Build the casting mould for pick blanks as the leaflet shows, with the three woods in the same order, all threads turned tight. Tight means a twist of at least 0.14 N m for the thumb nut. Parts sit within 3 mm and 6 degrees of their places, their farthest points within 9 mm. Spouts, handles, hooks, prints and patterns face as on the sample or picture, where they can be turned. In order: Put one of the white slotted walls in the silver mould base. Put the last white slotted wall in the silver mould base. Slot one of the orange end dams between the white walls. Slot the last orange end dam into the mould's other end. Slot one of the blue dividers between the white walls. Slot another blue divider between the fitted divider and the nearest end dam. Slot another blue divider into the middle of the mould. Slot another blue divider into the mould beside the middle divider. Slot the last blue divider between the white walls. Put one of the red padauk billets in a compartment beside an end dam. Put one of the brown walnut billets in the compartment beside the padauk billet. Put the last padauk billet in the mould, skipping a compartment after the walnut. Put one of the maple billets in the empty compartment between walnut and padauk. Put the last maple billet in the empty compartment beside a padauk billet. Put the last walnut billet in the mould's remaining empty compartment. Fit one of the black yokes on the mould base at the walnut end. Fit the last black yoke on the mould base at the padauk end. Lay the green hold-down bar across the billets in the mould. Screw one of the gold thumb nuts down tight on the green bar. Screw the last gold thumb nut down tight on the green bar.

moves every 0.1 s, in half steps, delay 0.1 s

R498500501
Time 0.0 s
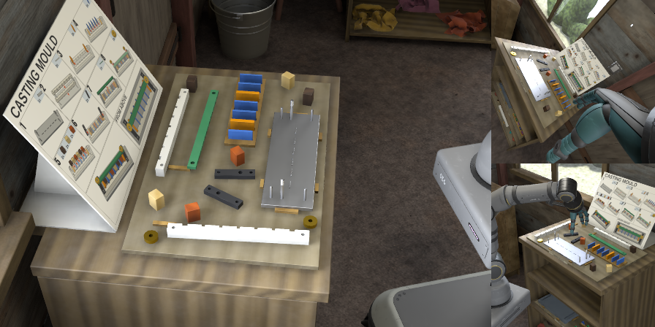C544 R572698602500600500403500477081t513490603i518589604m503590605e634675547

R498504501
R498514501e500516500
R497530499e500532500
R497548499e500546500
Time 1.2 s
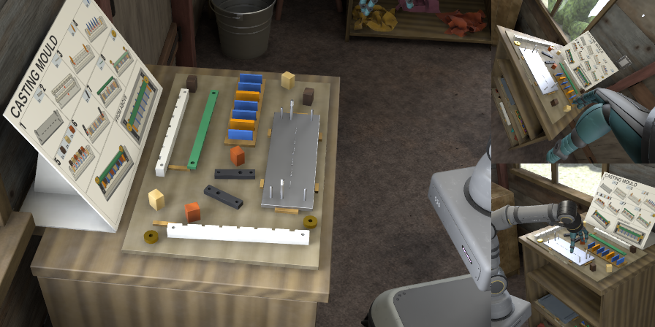C544 R572719602500600500403500477081t513490603i518589604m503590605e634693546

R498546501e498550501
R498540501e496550501
R498526501e494538502
hold
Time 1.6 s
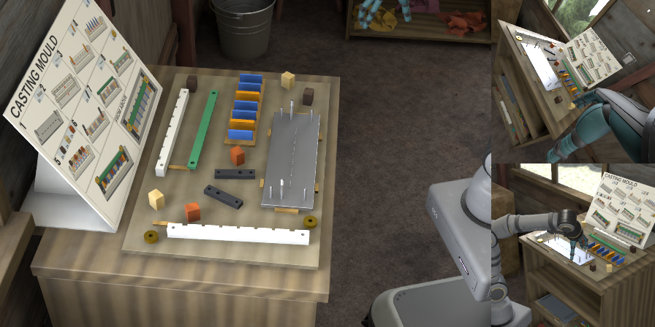C544 R572727602500600500403500477081t513490603i518589604m503590605e634702546

hold
hold
B501501499
B508505490
B521511475
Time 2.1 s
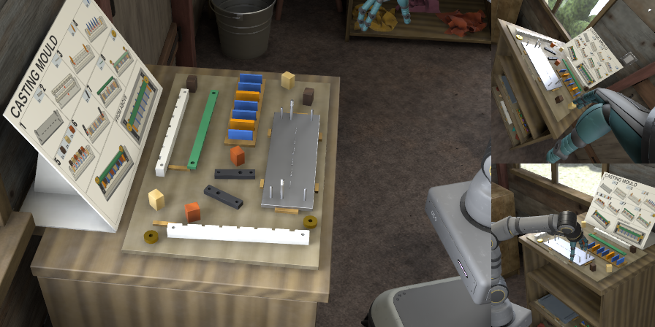C544 R572728603500600500403500477081t513490603i518589604m503590605e633704546

R494500496 B534518459
B545524447
B551527440
B552527438
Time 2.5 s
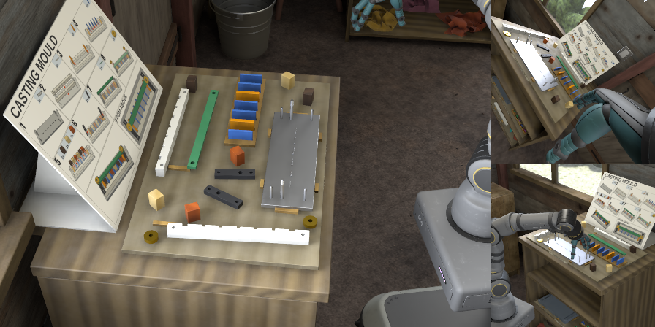C544 R567728601500600500401500488081t513490603i518589604m503590605e623704539

B548525441
B541521450
B530516464
B516508481
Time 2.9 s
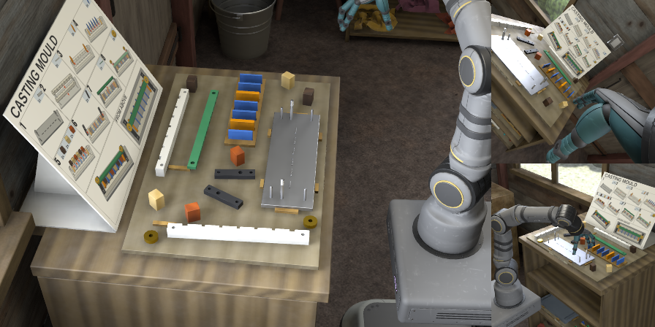C544 R560728599500600500400500505081t513490603i518589604m503590605e604704529

hold
hold
hold
hold
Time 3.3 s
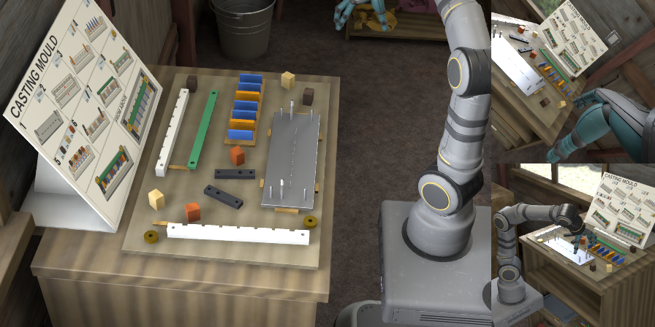C544 R559728600500600500400500508081t513490603i518589604m503590605e600704528

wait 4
Ri501500500m501500500
Ri502500500
Rm502500500
hold
hold
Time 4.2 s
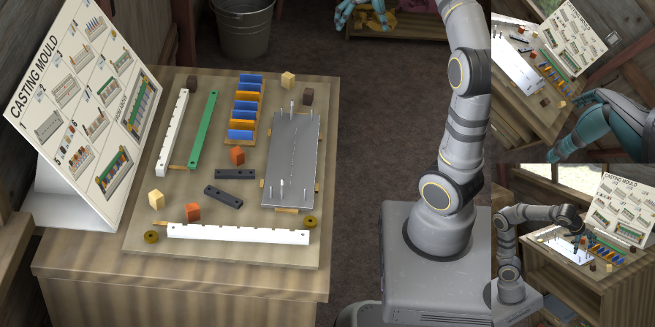C544 R559728599500600500400500508081t513490603i520589604m505590605e600704527

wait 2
R488490484500494500500t500503501i500494501m500497500
R477482465500486500500t500508501i500488501m500491500
R458482432500472500500t500511501i500486501m500488500
R443492408500462500500t500512500i500489500m500488500
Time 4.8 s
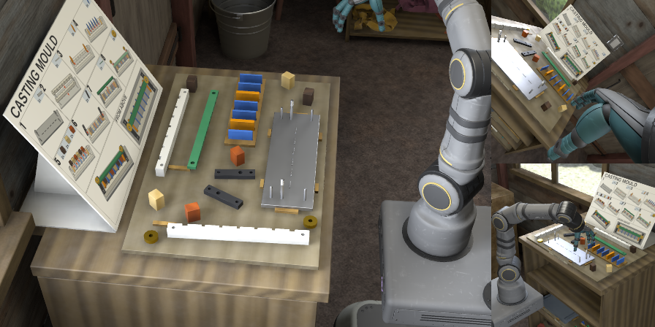C544 R557726596500600500400500503074t513495605i520580606m505584605e601704527

R433498391500456500500t500511500i500489500m500488500
R429500386500454500500t500511500i500489500m500488500
R428500384499452498500t500513500i500490500m500488500
R428500384499452498500i500495500m500495500
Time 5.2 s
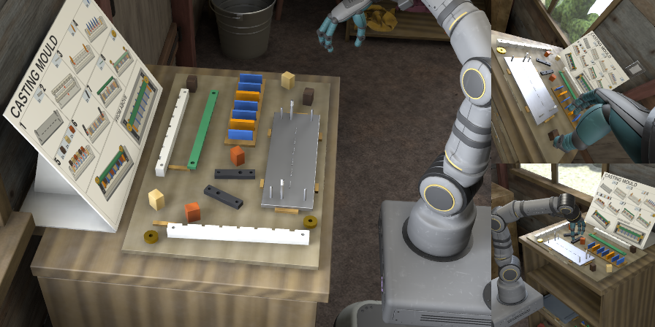C544 R545725577500600501403500476046t513509605i520566606m505569605e606704522

R428500384498452501500t500503500i500497500m500495500
R429500386498454501500m500499500
R429500386498454501500t500507499i500495499m500495499
R428500384499454498500t500502500i501500500m500499500
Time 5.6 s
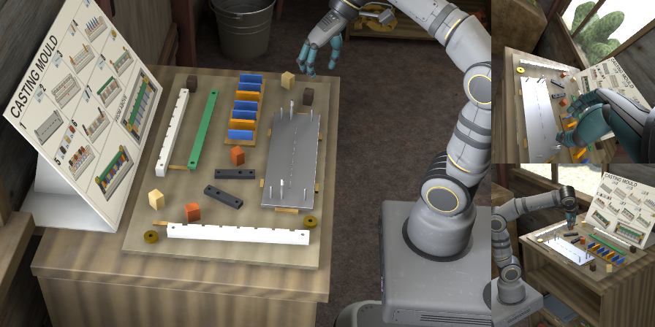C544 R532725556500600501414500449035t513515605i520561606m505563605e607704521

R428500384500452500500t500506499i500498499m500497499
R428500384498452501500t500499500i500502500m500501500
R429500386498452501500
R429500386498454501500
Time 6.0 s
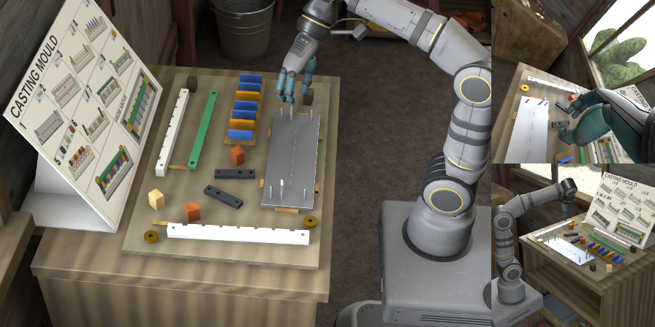C544 R520725535500600501432501426029t513519604i520560605m505561605e602704523

R429504386498454501500
R429508386498454501500
R430518388500454500500
R433530391500456500500
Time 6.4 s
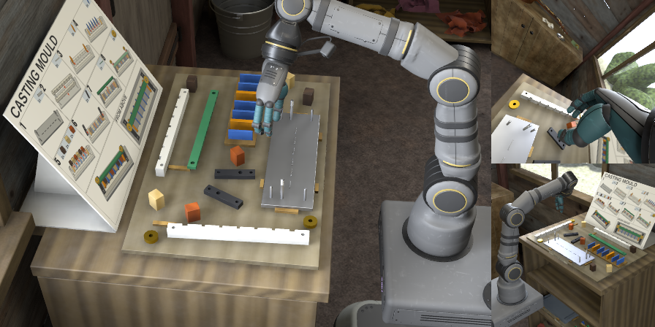C544 R507726514500600501457500410031t513518604i520561605m505562605e590705524

R437550397498458501500
R442570406498462501500
R452590421497468500500
R460606435498474501500
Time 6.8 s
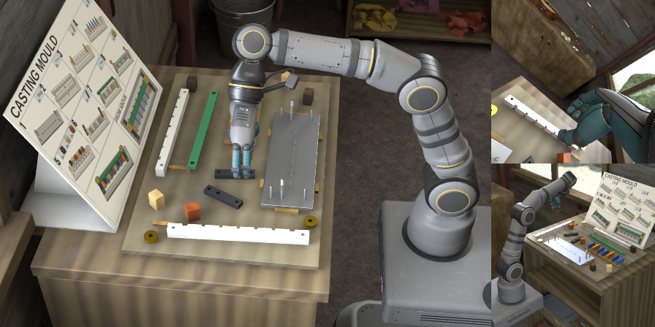C544 R496736496500600501481501402031t513518604i520561605m505562605e575709523

R473618456498480501500
R482622471500488500500
R489604485500494500500
R495580494
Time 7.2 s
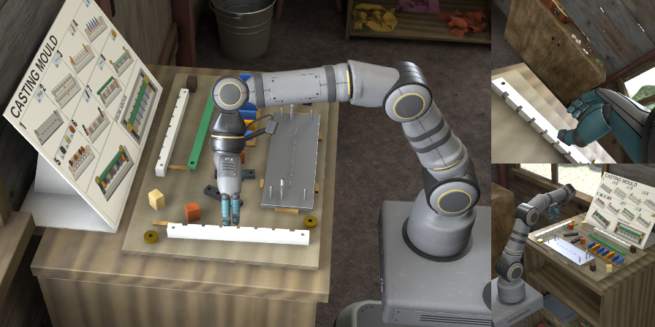C544 R491757488501600500492500400031t513518604i520561605m505562605e568712522

R499544498
hold
hold
hold
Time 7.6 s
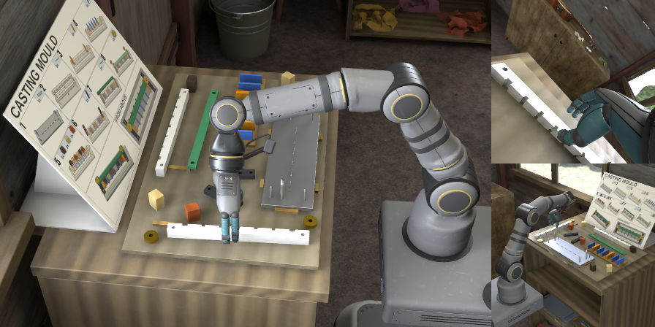C544 R491765487500600500493500400031t513518604i520561605m505562605e567712522

hold
hold
hold
R500498503
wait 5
R509502509t500502500i500499500
R516508515t501510498i500496499m500496499
R517516517t500502500i500499500m500499500
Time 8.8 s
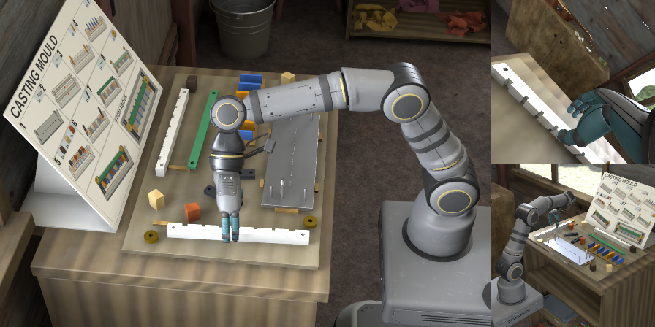C544 R491765487500600500493500400031t513518604i520561605m505562605e567712522

R513522511t501509498i500495499m500495499
R505518504t499496501i500501501m500500501
hold
hold
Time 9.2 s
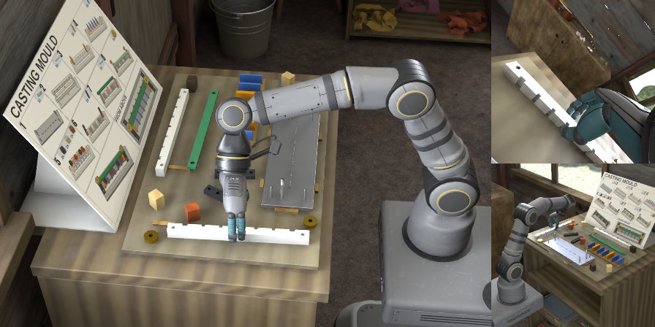C544 R493768489500600500493500400020t513525603i520557605m505558604e569711523

Ri500501500
hold
Rt500503500i500496500m500497500
R498500501t500505500i500495500m500495500
R498502501t500505500i500494500m500495500
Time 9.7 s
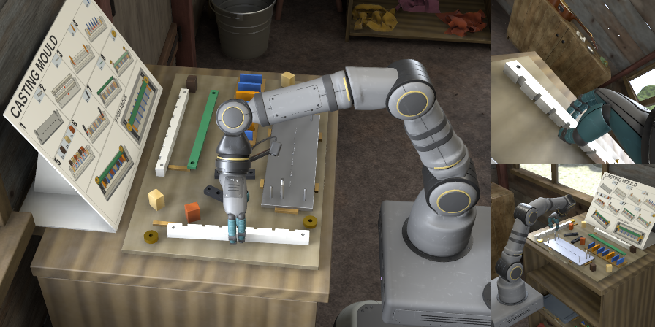C544 R493768489500600500493500400026t513520604i520559605m505559605e569711523

Rt500504500i500494500m500495500
Rt500504500i500494500m500495500
Rt500504500i500494500m500495500
Rt500499500i500499500
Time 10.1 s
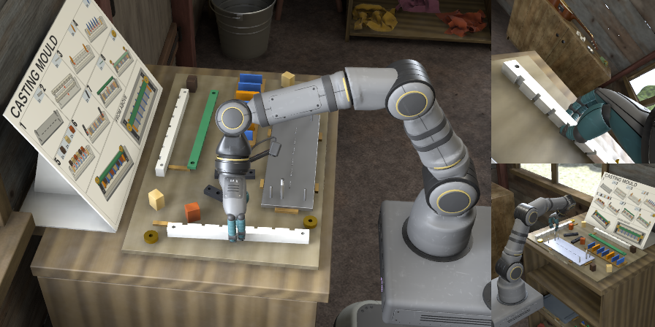C544 R493768489500600500493500400015t513525605i520552606m505553606e569711523

Rt501506498i499496498m500498498
Rt501513496i499494497m500496497
Rt502518494i499492497m499494497
hold
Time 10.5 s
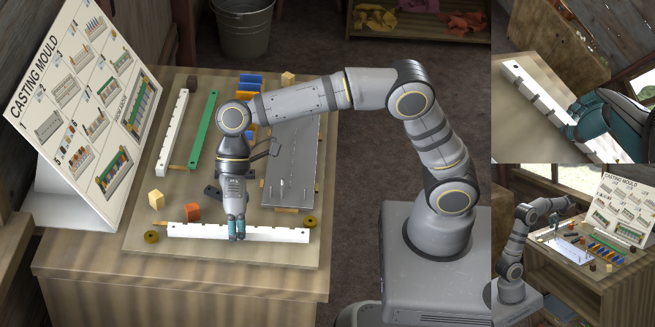C544 R493768489500600500493500400012t513526604i520550605m506551605e569711523

hold
Rm500493497
Ri498491497
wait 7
R501496502
R501492502
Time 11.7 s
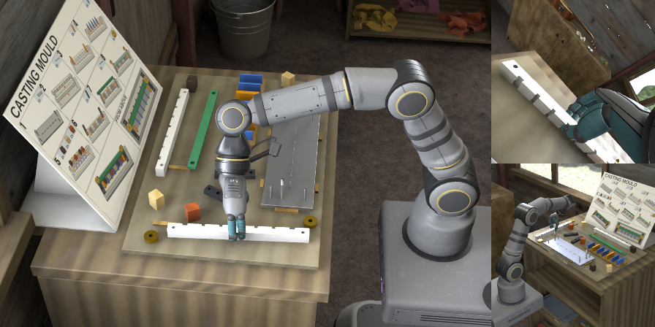C544 R493768489500600500493500400012t513526604i520550605m506551605e569711523

R501482502
R498474501
R498470501
R498472501
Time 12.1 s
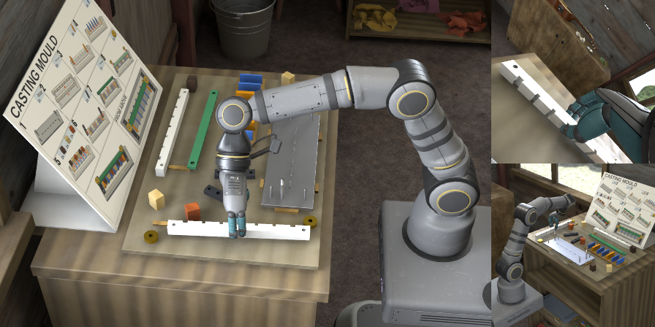C544 R493766489500600500493500400012t513526604i520550605m506551605e570711523

R501480502
hold
hold
hold
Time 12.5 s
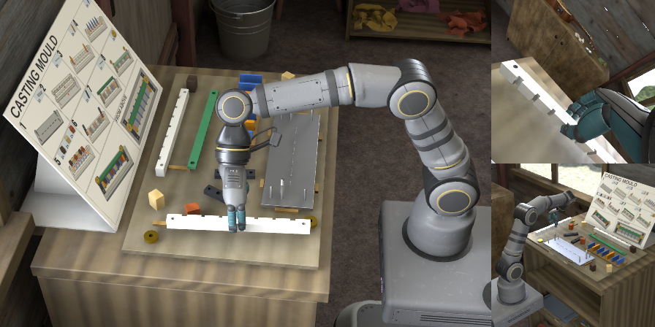C544 R493762489500600500493500400012t513526604i520550605m506551605e570711523

R500476503500502500500
R501452509500506500500
R508428524500518500500
R514424539500532500500
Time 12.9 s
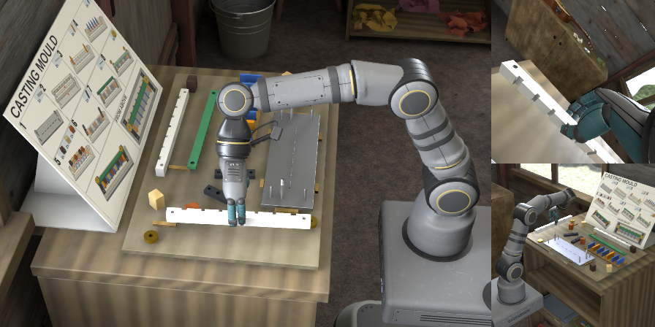C544 R494757490500600500490500400012t513526604i520550605m506551605e570710523

R518434549498542501500
R519456553498546501500
R519476556500546500500
R519486556500546500500
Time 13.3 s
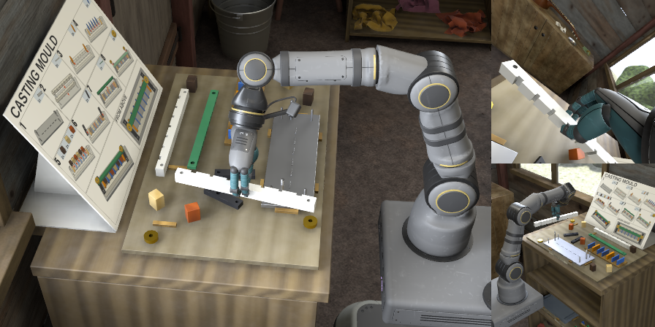C544 R497747498500600500466499406012t513526604i520550605m506551605e579707523

R520492557500546500500
R520496555500548500500
R519498556500548500500
R519500556500546500500
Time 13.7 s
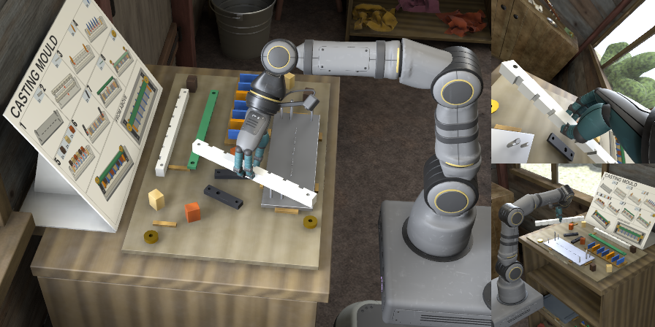C544 R500746508499600500440499420012t513526604i520550605m506551605e590704523

R519500556500546500500
R519500556500546500500
R520498555500546500500
R519498556500546500500
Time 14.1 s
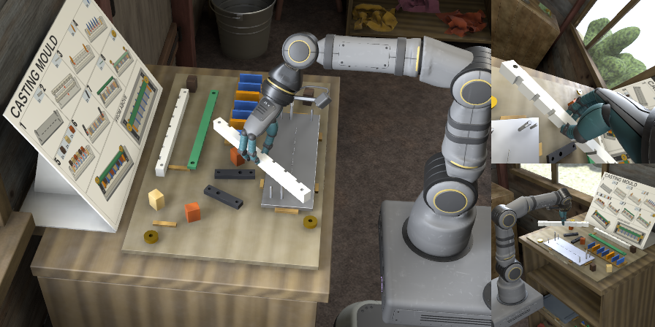C544 R504746518499600500420499440012t513526604i520550605m506551605e599704522

R519498556500548500500
R517500554500548500500
R517500554500546500500
R517500554500546500500
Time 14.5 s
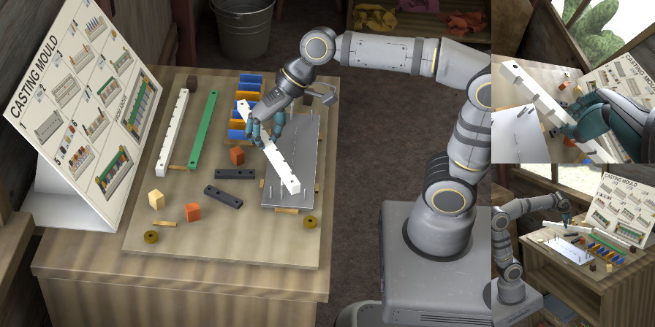C544 R507746528499600499406499466012t513526604i520550605m506551605e606704520

R519498556500546500500
R520502555500546500500
R519512553500546500500
R518528551500544500500
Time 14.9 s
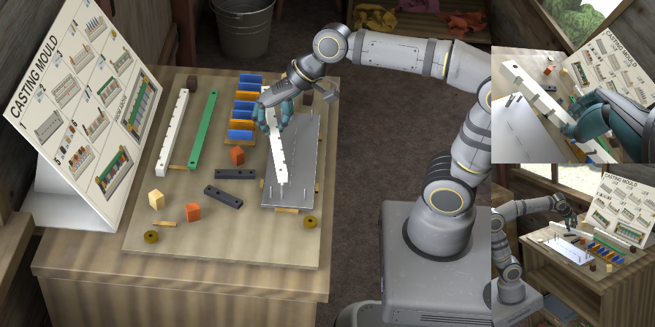C544 R511746538499600499400498494012t513526604i520550605m506551605e611705518

R512542536502532499500
R505550521
R500538507
hold
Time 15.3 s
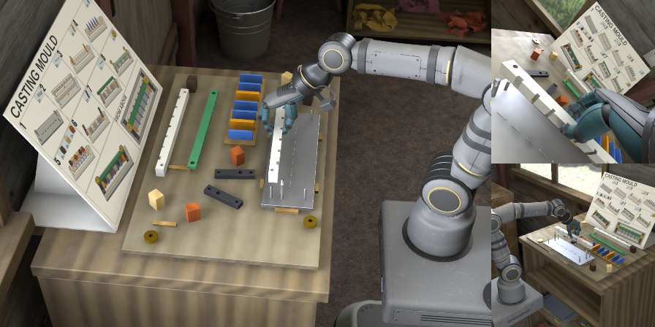C544 R513753543499600500401499512012t513526604i520550605m506551605e613706516

hold
hold
hold
hold
hold
R497500500
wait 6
R500512500497502500500
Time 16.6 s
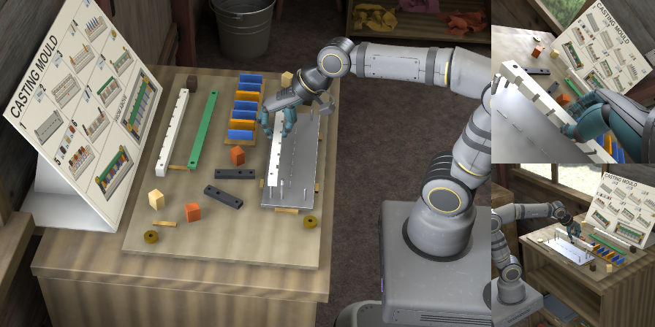C544 R513755543499600500401499512012t513526604i520550605m506551605e612706516

R502522499497504500500
R500526497
R499520498
R498512501
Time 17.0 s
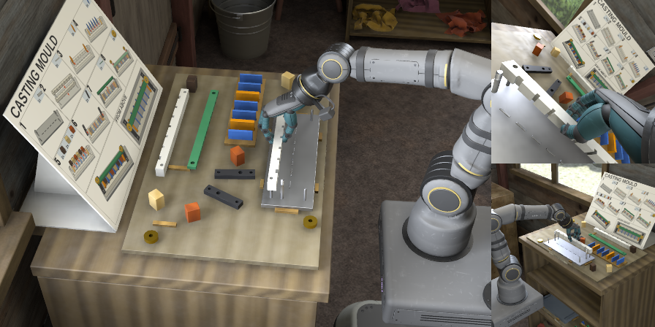C544 R513758543499600499401499514012t513526604i520550605m506551605e613706516

hold
hold
hold
R498512501t504525490i497486495m499489495
R498524501t506536480i496480491m499483491
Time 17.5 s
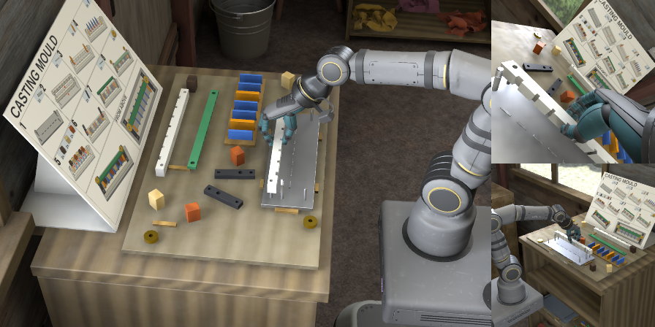C544 R513759543499600499401499514011t513527604i520550605m506551605e612706516

R500530500t506536479
R500526500t507537479i496479490m501482490
R500522500t506536479i496480490
R498522501
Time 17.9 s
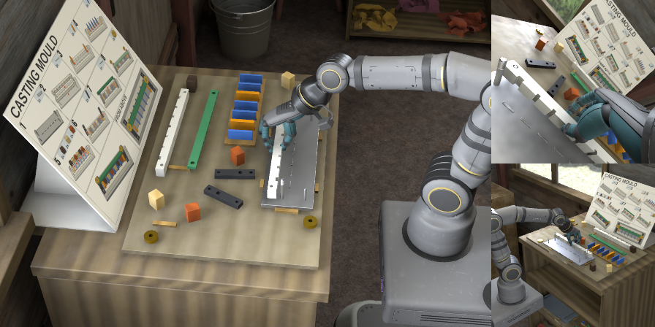C544 R513764543499600499401499514009t512528604i521549605m501550605e612705516

R498522501
R498522501
R500518500
R500518500
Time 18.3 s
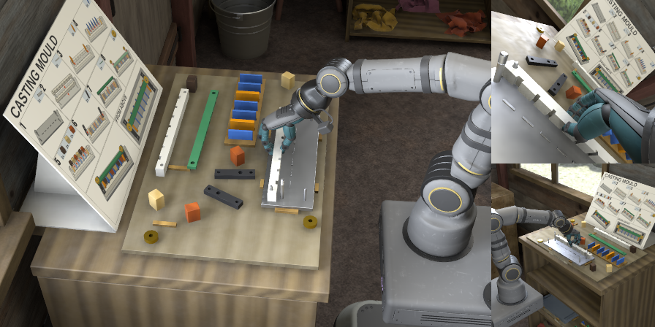C544 R513766543498600499401498514006t512530603i519548605m502549604e612705516

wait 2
R500510500t503519492i499490496m502491496
R500502500t500501500i500500501m500499500
R500500500t500499500i500501500m499501500
Rt500498500i499501500m499501500
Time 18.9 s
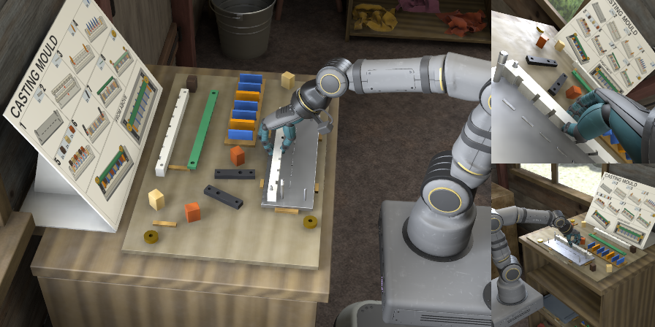C544 R512766543499600499401499514009t512529604i519550605m503550604e612705516

Rt500498500i500502500m499502500
R500498500t500497500i500502500m500502500
R498478501t501489501i500509500m500510501
R491458504t501485501i500509500m502510501
